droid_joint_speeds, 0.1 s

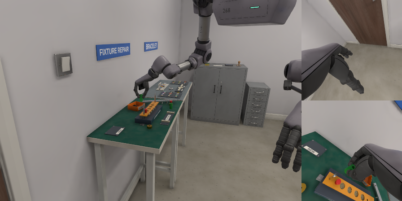R joints -30 15 112 -26 -65 72, 288 -426 154, 3 -5 -100, 57 -82 6, 11, tips 15 33 124, 21 58 125, 5 60 125, -12 42 56, -28 40 51. L joints -20 22 121 13 -63 12, 381 348 206, 0 0 -100, -100 0 0, 96, tips 15 12 123, 26 -105 124, 5 -106 125, -16 -106 122, -40 -102 103. Torso joints 680. Base. Camera 924 469 476, -59 -75 -30, -79 62 1

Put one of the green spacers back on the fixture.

[0.09, -0.41, 0.05, -0.27, -0.04, -0.24, 1.00, 0.000, 0.000, 0.000, 0.000, 0.000, 0.000, 0.000, 0.000, 0.000, 0.000, 0.000, 0.000, 0.000, 0.000, 0.000, 0.00, 0.00, 0.00, 0.00, 0.00, 0.00, 0.00, 0.000, 0.000, 0.000, 0.000, 0.000, 0.000, 0.000, 0.000, 0.000, 0.000, 0.000, 0.000, 0.000, 0.000, 0.000, 0.000, 0.000, 0.000, 0.00]
